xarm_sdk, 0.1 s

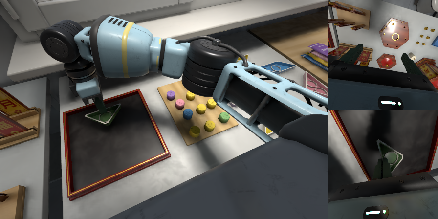R 540 46 72, -17 -1 -99, -99 -1 17, 2. L 405 561 307, 0 0 -100, 0 100 0, 110. Base. Head -23 55. Camera 212 -28 455, 53 -22 -82, -39 -92 0
right.set_servo_cartesian([539.8, 45.5, 72.2, 170.2, -0.4, -89.3])
right.set_gripper_position(19)
left.set_servo_cartesian([405.2, 560.7, 307.5, -180.0, 0.0, 180.0])
left.set_gripper_position(850)
base.move(0.0, 0.0, 0.0)
head.move(-22.9, 54.9)

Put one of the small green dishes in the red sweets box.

right.set_servo_cartesian([539.9, 45.2, 56.3, 170.2, -0.4, -89.3])
right.set_gripper_position(0)
left.set_servo_cartesian([405.2, 560.5, 307.6, -180.0, 0.0, 180.0])
base.move(0.0, -0.2, 0.0)
